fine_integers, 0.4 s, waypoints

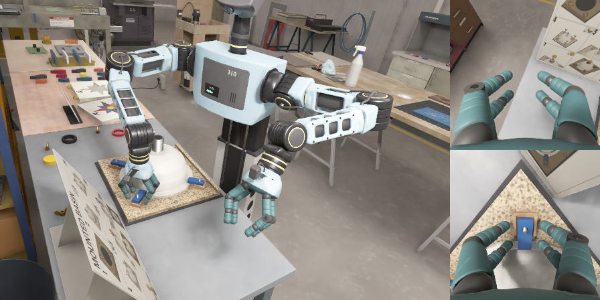R 483 -26 41, 0 0 -100, 42 -91 0, 45, tips 18 -31 131, 19 30 131, -19 29 131, -19 -29 131. L 556 384 230, 61 -1 -79, -1 -100 0, 38, tips 18 27 131, 19 -27 131, -19 -27 131, -19 27 130. Base. Camera 1037 600 712, -74 -45 -50, -57 81 13
48266,-2579,4118,30659,6699,-35,4490,1837,-3093,13064,1857,3017,13079,-1857,2943,13092,-1857,-2930,13054,55551,38360,23039,29668,-164,10189,3768,1821,2691,13064,1857,-2698,13080,-1857,-2711,13051,-1857,2672,13047,0,0,0

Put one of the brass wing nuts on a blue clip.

48641,-4025,8404,30533,6813,-40,4597,1837,-3093,13164,1857,3087,13082,-1857,3085,13080,-1857,-3003,13044,55511,38336,23071,29675,-174,10218,3745,1839,2684,13044,1857,-2715,13079,-1857,-2686,13049,-1857,2661,13052,0,1,1
